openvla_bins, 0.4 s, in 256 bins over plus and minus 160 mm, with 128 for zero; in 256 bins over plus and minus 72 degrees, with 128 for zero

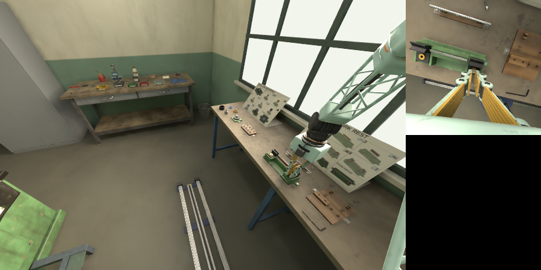R 504 215 769, 0 78 62, 43 56 -71, 8. Base. Camera 728, 0 -78 -63

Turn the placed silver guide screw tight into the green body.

128 124 132 129 177 167 0 128 128 128
